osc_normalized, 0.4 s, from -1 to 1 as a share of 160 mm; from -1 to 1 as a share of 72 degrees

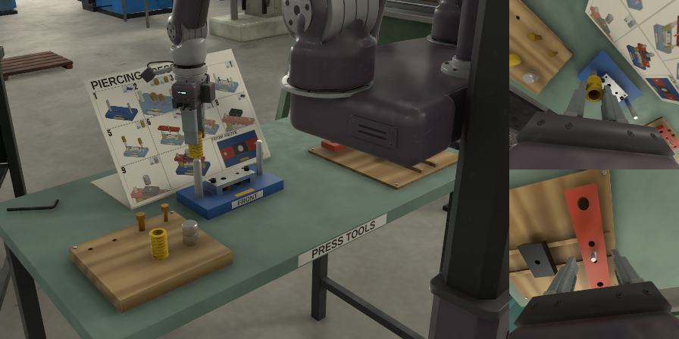R 451 -406 43, 0 0 -100, 100 -7 0, 64. L 472 124 145, -1 0 -100, 52 -85 0, 30. Base. Camera -466 813 594, 67 -61 -42, -68 -73 -2

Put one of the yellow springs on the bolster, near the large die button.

[0.000, 0.000, 0.000, 0.000, 0.000, 0.000, -0.36, -0.013, -0.001, -0.123, 0.000, 0.000, 0.000, 0.99, 0.000, 0.000, 0.000]
